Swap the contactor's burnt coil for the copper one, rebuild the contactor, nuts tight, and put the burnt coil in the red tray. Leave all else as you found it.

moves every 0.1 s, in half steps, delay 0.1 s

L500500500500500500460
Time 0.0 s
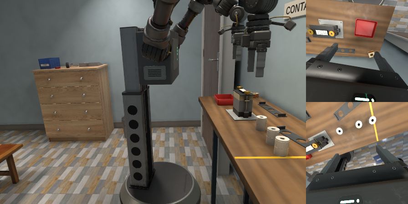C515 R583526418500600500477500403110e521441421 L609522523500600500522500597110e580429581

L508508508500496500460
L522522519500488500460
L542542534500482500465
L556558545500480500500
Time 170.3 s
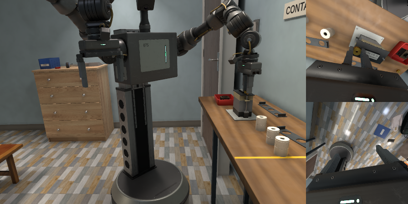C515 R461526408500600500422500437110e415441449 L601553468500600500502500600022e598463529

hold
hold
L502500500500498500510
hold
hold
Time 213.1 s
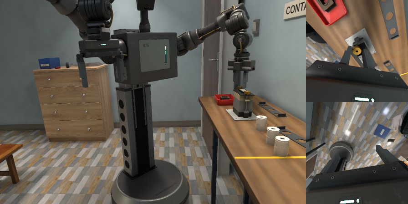C515 R461526408500600500422500437110e415441449 L603553492500600500574500433032e618465549

L500500500500382500500e498498500
L502500500502382500500
L500498500500382500500e504508499
L500500500500384500500e502500500
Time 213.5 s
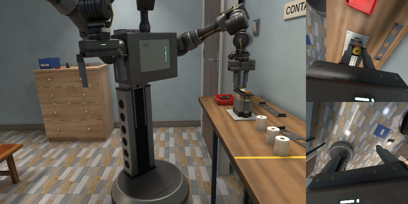C515 R461526408500600500422500437110e415441449 L603553492500600500598500519032e618466549

L500500502500410500500e498492502
L500500502500450500500
hold
hold
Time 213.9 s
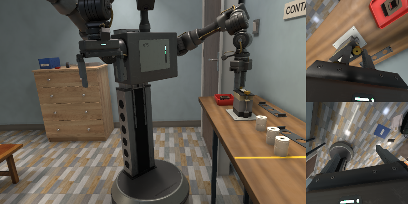C515 R461526408500600500422500437110e415441449 L603553492500600500582500558032e618465549

L500500500500502500468
hold
hold
hold
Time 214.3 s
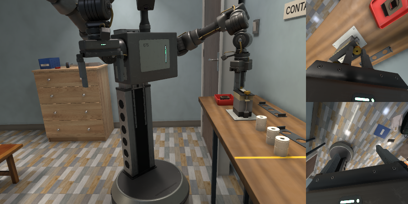C515 R461526408500600500422500437110e415441449 L603553492500600500582500557023e618466549

L500500500500524500500
L500500500500568500500e494486501
L500500500500602500500
L500500500500616500500
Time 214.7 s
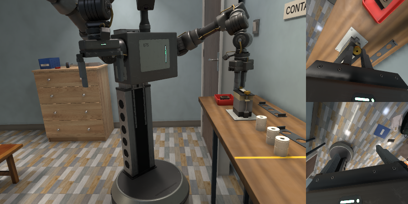C515 R461526408500600500422500437110e415441449 L603553492500600500598500520023e617464549

L500500500500616500500e488480499
L500500500500618500500
L500500500500618500500
L500500500500618500500e484478498
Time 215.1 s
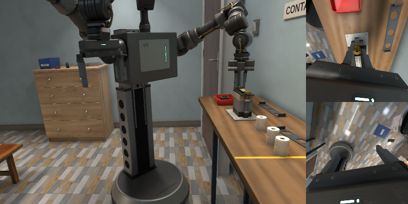C515 R461526408500600500422500437110e415441449 L603553492500600500587500451023e615461549

L500500500500618500500e492488500
L502500500500616500500
L502500500500616500500e500500500
L502500500500618500500e502504498
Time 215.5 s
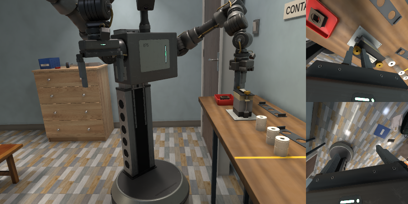C515 R461526408500600500422500437110e415441449 L603553492500600500523500403023e614458549

L502500500500618500500
L502500500500618500500e498500498
L502500500500616500500
L500500498500616500500e500500500
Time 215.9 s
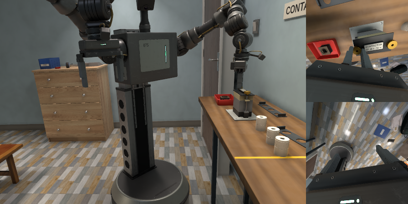C515 R461526408500600500422500437110e415441449 L603553492499600500436500423023e614458549

L500500498500616500500e500502498
L500500498498616500500
L500500498498616500500e502502500
L500500498500618500500
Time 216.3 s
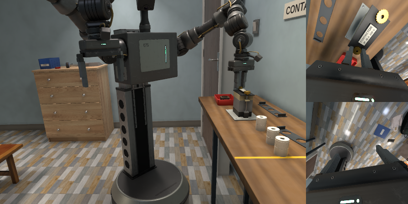C515 R461526408500600500422500437110e415441449 L603553493500600500400500494023e614458549

L500500498500618500500e502504500
L500500498500618500500
L500500498498616500500e502500502
L500500498500618502500e503502503
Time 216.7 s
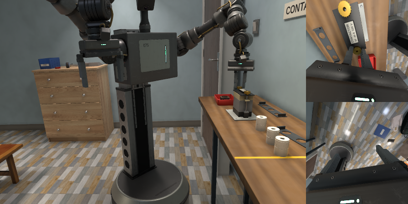C515 R461526408500600500422500437110e415441449 L603553492500600501421500561023e613458549

L500500500500618502500
L500500500500618500500e502502500
L500500500500618500500
L500500500500618500500
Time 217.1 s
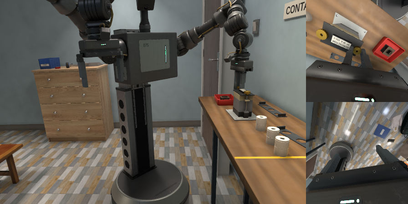C515 R461526408500600500422500437110e415441449 L603553492500600500492500600023e613458549

L500500500500592500500
L500500500500548500500
hold
hold
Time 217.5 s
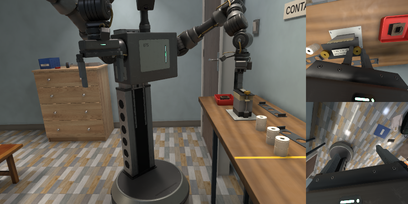C515 R461526408500600500422500437110e415441449 L603553492500600500543500590023e612456548

hold
L500500500500500500510
L500500500500500500509
hold
hold
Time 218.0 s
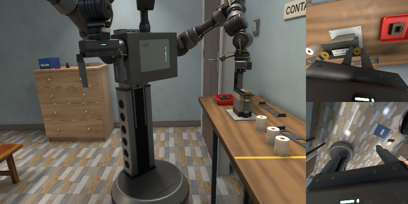C515 R461526408500600500422500437110e415441449 L603553492500600500543500590032e612456548

L500500500500476500500
L500500500500432500500
L500500500500396500500
L500500502500384500500
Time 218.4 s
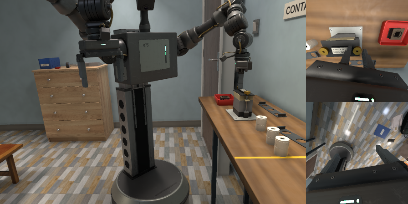C515 R461526408500600500422500437110e415441449 L603553492500600500524500597032e613457548

L500500500500384500500
L500500500500384500500
L502500500500382500500
L500500500500382500500e508514502
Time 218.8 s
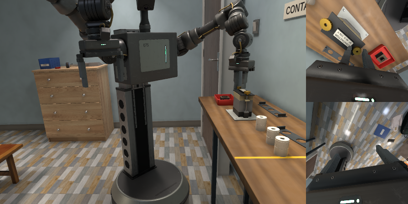C515 R461526408500600500422500437110e415441449 L603553492500600500446500584032e616462549

L500498500500382500500
L500498502500384500500
L500500502500382500500e502504498
L500500500500382498500
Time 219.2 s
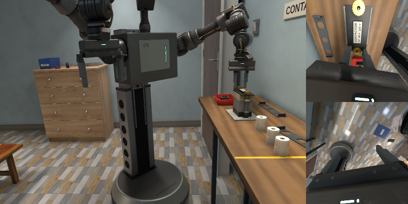C515 R461526408500600500422500437110e415441449 L603553492499600500400499507032e618465550

L500500500500382498500e499502496
L500500500500384500500e498496500
L500500500500384500500
L500498500500382500500e500500500
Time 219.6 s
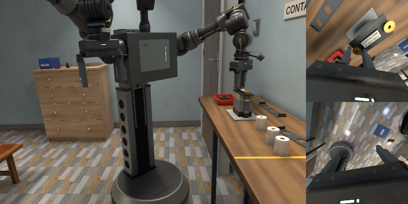C515 R461526408500600500422500437110e415441449 L603553492500600500427500432032e618465549

L500500500500382500500e498496502
L500500502500382500500
L498500500500382500500e498496500
L500500500500384500500
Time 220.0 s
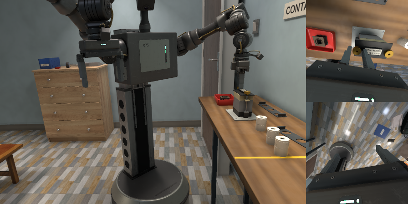C515 R461526408500600500422500437110e415441449 L603553492500600500491500400032e618466549

L500498500500384500500e500500500
L500500500500382500500e498496502
L502500502500382500500
L500500500500382500500e504506501
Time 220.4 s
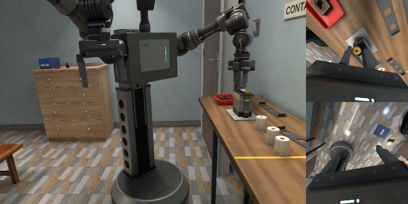C515 R462526408500600500422500437110e415441449 L603553492500600500574500433032e618465549

L500500500500382500500e498496500
L500500500500382500500
L500498502500384500500e504508501
L500498500500382500500e502502500
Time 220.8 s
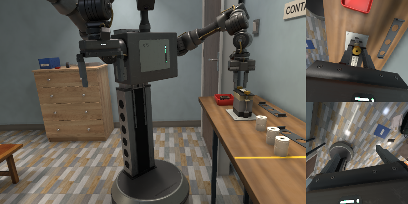C515 R461526408500600500422500437110e415441449 L603553492500600500600500509032e618466549

L500500500500408500500e496492499
L500500500500452500500
L500500502500486500500
hold
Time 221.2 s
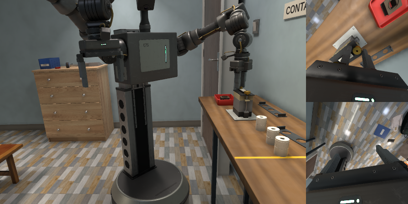C515 R461526408500600500422500437110e415441449 L603553492500600500582500557032e618465549

L500500500500500500468
hold
hold
hold
